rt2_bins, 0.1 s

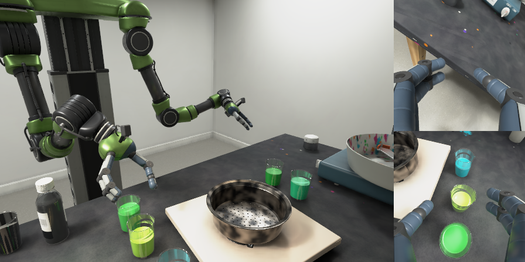R 680 -80 139, 77 0 -64, 14 -98 17, 79, tips 0 -49 146, 12 48 147, -12 47 147. L 383 644 79, 78 15 -61, 41 -86 32, 42, tips 0 30 146, 12 -29 147, -12 -29 147. Camera 1153 -252 436, -76 57 -31, 60 80 -1

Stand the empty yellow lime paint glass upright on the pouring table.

0 128 126 126 134 136 124 94 128 128 128 128 128 128 128 128 128 128 128 128 128 128 128 168 128 128 128 128 128 128 128 128 128
